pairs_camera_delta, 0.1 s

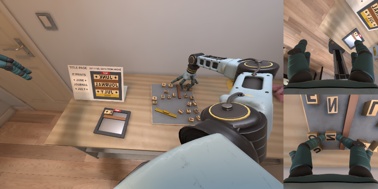R 324 -67 779, 0 64 77, -100 -2 2, 22, tips 19 -19 131, 19 19 132, -19 94 114, -19 -94 114. L -438 -40 319, 0 64 77, 81 -45 38, 112, tips 19 66 131, 19 -66 131, -19 -66 131, -19 66 131. Base. Head -36 50. Camera 601, 0 -64 -77

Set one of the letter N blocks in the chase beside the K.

R: position x=-31 y=-6 z=-29 rotation rx=-0.1 ry=+4.1 rz=+5.0 grip=-15 thumb thumb_x=+0 thumb_y=+5 thumb_z=-2 index index_x=+0 index_y=-9 index_z=-3 middle middle_x=+0 middle_y=+0 middle_z=+0 ring ring_x=+0 ring_y=+0 ring_z=+0 | L: position x=+0 y=+0 z=+0 rotation rx=+0.1 ry=+0.0 rz=+0.0 | base forward=+0 left=+0 turn_left=+0.0
